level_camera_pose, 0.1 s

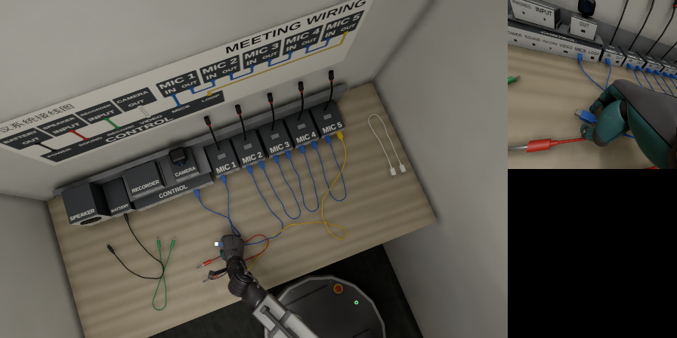R -120 1384 -35, -34 94 0, 6 2 100, 13, tips 15 25 122, 15 70 123, 6 36 87, -9 31 78, -19 32 70. Base. Camera 1404, 0 98 18, 100 0 0
R470846241466594500506502600013t500500500i500500500m500500500r500500500l500500500 B500500500

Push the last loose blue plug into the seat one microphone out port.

R470847241466594500506502600013t500499500l500500501
